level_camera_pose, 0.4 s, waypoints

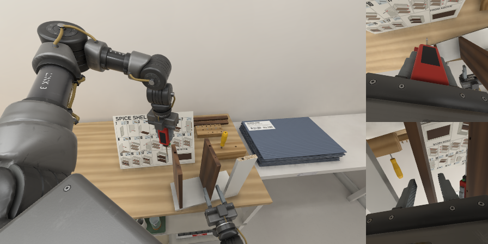R 121 652 294, -23 0 97, -97 0 -23, 45. L -76 478 445, 0 100 1, 95 0 -31, 42. Base. Head 32 42. Camera 773, 0 67 74, 100 0 0
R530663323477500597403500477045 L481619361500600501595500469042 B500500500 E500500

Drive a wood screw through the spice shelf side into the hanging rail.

R527663339477500597403500477045 L481619361500600501595500469033
